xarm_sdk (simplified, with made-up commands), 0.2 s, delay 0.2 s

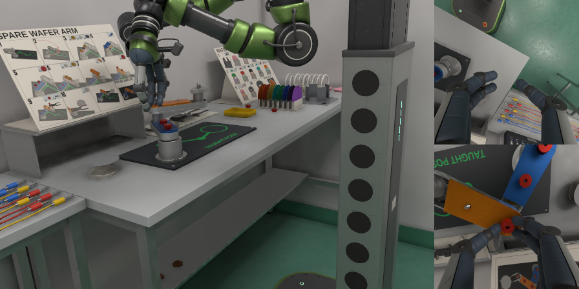R 531 160 163, -1 1 -100, 8 100 0, 16, tips 0 -17 144, 12 17 146, -12 15 146. L 262 461 229, 0 -1 -100, -37 93 -1, 31, tips 0 25 145, 12 -24 146, -12 -24 146. Base. Camera -381 1113 403, 55 -78 -30, -82 -56 -6
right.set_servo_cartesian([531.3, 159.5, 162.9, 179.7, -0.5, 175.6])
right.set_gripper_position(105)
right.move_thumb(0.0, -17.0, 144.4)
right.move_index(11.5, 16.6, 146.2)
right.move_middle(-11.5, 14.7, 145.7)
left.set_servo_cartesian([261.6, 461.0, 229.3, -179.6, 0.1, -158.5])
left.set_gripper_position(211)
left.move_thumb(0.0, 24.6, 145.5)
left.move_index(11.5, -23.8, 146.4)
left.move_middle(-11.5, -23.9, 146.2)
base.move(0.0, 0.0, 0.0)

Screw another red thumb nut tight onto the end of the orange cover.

right.set_servo_cartesian([532.4, 161.4, 161.9, 179.3, 0.0, 213.0])
right.set_gripper_position(135)
right.move_thumb(0.0, -19.4, 144.7)
right.move_index(11.5, 18.7, 146.2)
right.move_middle(-11.5, 16.7, 145.7)
left.set_servo_cartesian([261.8, 461.3, 229.1, -179.5, 0.1, -158.5])
left.set_gripper_position(209)
left.move_thumb(0.0, 24.8, 145.5)
left.move_index(11.5, -24.2, 146.3)
left.move_middle(-11.5, -24.6, 146.1)
base.move(0.0, -0.1, 0.0)
